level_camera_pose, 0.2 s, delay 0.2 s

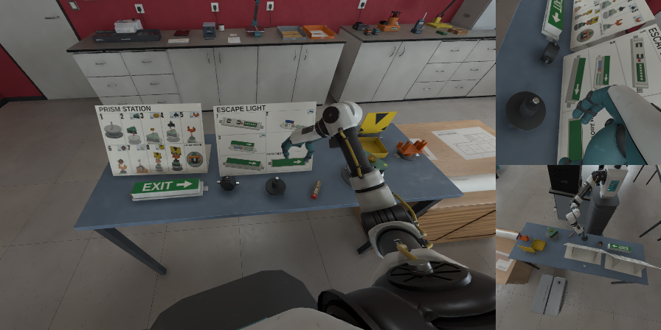R 182 513 498, 1 100 2, -95 0 30, 53, tips 15 13 124, 23 81 125, 6 81 125, -10 40 66, -22 39 60. Base. Camera 674, 0 75 66, 100 0 0
R545628374501600502405500530053t500500500i500500500m500500500r500500500l500500500 B500500500

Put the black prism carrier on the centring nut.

R542631373501600502403500525053
